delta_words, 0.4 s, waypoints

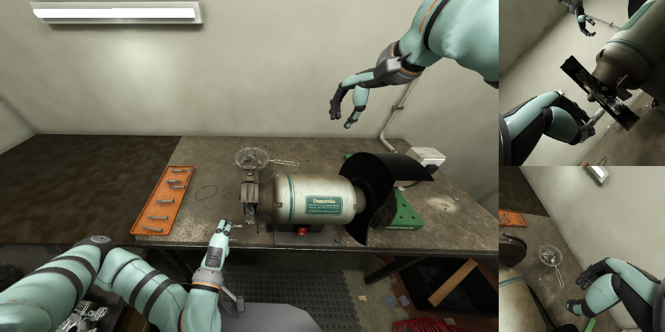R 208 178 346, 0 100 0, -27 0 96, 28, tips 13 19 105, 18 60 106, 3 60 106. L -61 441 220, 9 56 83, -9 83 -55, 6, tips 15 -30 105, 18 -50 106, 4 -48 105. Base. Head 2 40. Camera 550, 0 68 73, 100 0 0

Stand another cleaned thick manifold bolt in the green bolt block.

R left 81 down 2 ccw 4 close 1t500500500i500500500m500500500 L left 29 down 3 away 43 tipaway 4 cw 4 tipleft 18 close 6t500483494i499511496m500508496 B500500500
